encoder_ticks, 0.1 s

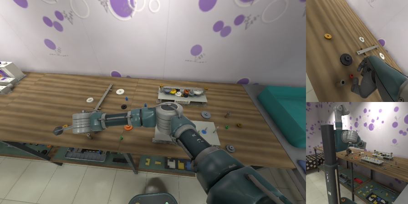R joints 66 -10 -92 80 31 -79 78, 472 282 27, 0 0 -100, 95 30 0, 11, tips 17 29 106, 17 65 108, 6 43 74, -10 40 66, -21 39 60. Torso joints 672. Base. Camera 132 -6 592, 67 -5 -74, -7 -100 0
2804,1929,1002,2958,2398,1149,2933,11,17,29,106,17,65,108,6,43,74,-10,40,66,-21,39,60,672,0,0,2048

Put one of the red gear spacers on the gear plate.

2805,1927,1001,2954,2402,1168,2912,11,18,28,106,17,66,107,6,43,74,-10,40,67,-21,39,60,672,0,0,2048
